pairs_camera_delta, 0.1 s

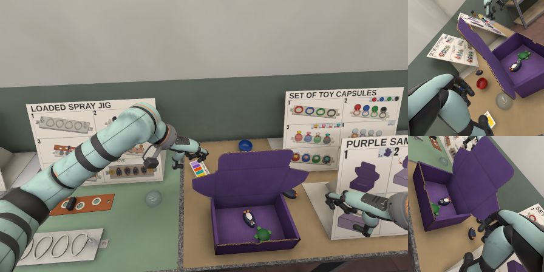R 324 193 454, 0 72 69, -55 -58 60, 28, tips 13 11 91, 13 67 92, 5 37 62. L -38 84 553, 4 74 67, -94 26 -24, 26, tips 13 -12 91, 13 -66 92, 5 -37 62. Base. Camera 1407, -2 -74 -67

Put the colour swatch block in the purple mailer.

R: position x=+0 y=+0 z=+0 grip=-1 thumb thumb_x=-1 thumb_y=+0 thumb_z=+0 index index_x=+0 index_y=+0 index_z=+0 middle middle_x=+0 middle_y=+0 middle_z=+0 | L: position x=+4 y=-9 z=+53 rotation rx=+0.4 ry=-0.9 rz=-0.7 grip=+1 thumb thumb_x=-1 thumb_y=+0 thumb_z=+0 index index_x=+0 index_y=+0 index_z=+0 middle middle_x=+0 middle_y=+0 middle_z=+0 | base forward=+0 left=+0 turn_left=+0.0
